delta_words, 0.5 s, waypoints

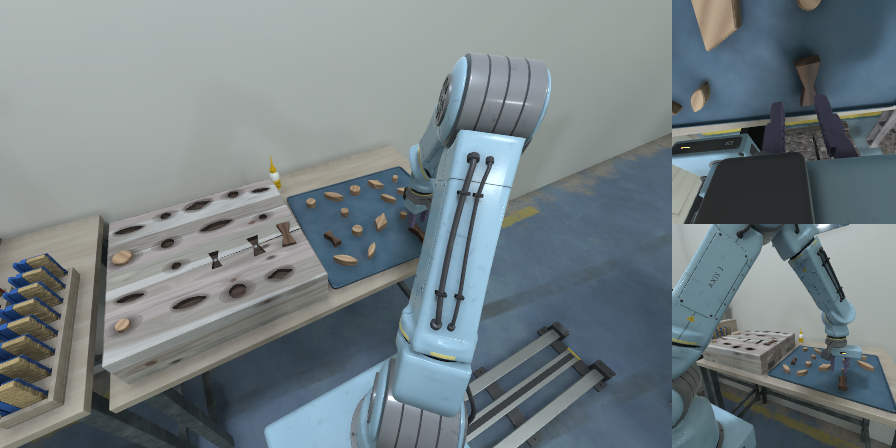R 207 561 568, 0 100 0, 88 0 48, 31. Base. Camera 630, 0 71 71, 100 0 0

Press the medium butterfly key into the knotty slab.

R right 21 down 6 away 5 tipaway 0
